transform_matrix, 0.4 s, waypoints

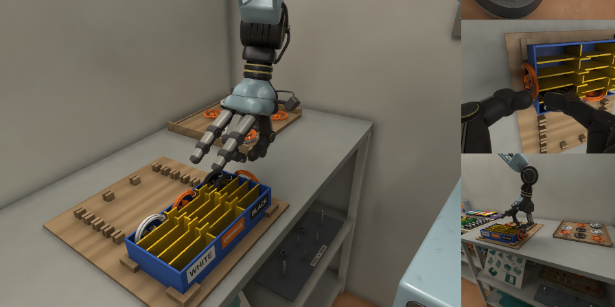R 553 7 971, -6 30 -95, 0 95 30, 13, tips 0 -20 158, 30 124 157, 0 17 160, -30 124 157. Base. Camera 136 476 1339, 62 -62 -49, -73 -68 -5
matrix: -0.998 -0.002 -0.061 0.553 -0.020 0.953 0.302 0.007 0.058 0.303 -0.951 0.971; gripper: 0.013; thumb: 0.000 -0.020 0.158; index: 0.030 0.124 0.157; middle: 0.000 0.017 0.160; ring: -0.030 0.124 0.157
base: 0.000 0.000 0.000

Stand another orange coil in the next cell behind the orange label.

matrix: -0.994 -0.103 -0.025 0.554 -0.106 0.959 0.262 0.011 -0.003 0.263 -0.965 0.972; thumb: 0.000 -0.020 0.157; ring: -0.030 0.124 0.158
